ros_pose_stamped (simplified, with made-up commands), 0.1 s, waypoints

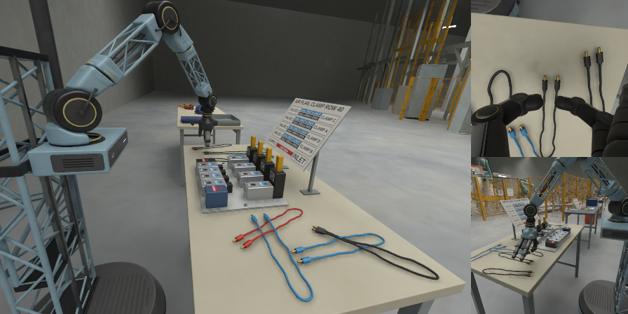R 579 475 933, 0 13 -99, 3 99 13, 18, tips 0 -23 158, 30 124 157, 0 19 160, -30 124 157. Base. Camera 377 -852 1309, 27 91 -32, 96 -27 5
pose: {position: {x: 0.5794, y: 0.4751, z: 0.9327}, orientation: {x: -0.017, y: -0.998, z: -0.064, w: 0.001}}
gripper: {position: 0.0183}
thumb: {thumb_x: 0.0000, thumb_y: -0.0228, thumb_z: 0.1578}
index: {index_x: 0.0303, index_y: 0.1243, index_z: 0.1574}
middle: {middle_x: 0.0000, middle_y: 0.0187, middle_z: 0.1597}
ring: {ring_x: -0.0303, ring_y: 0.1243, ring_z: 0.1573}
base: {forward: 0.0000, left: 0.0000, turn_left: 0.000}

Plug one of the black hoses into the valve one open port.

pose: {position: {x: 0.5783, y: 0.4713, z: 0.8947}, orientation: {x: -0.012, y: -0.997, z: -0.082, w: 0.001}}
gripper: {position: 0.0191}
thumb: {thumb_x: 0.0000, thumb_y: -0.0220, thumb_z: 0.1578}
index: {index_x: 0.0303, index_y: 0.1243, index_z: 0.1564}
middle: {middle_x: 0.0000, middle_y: 0.0187, middle_z: 0.1602}
ring: {ring_x: -0.0303, ring_y: 0.1243, ring_z: 0.1564}
base: {forward: 0.0001, left: 0.0000, turn_left: 0.000}
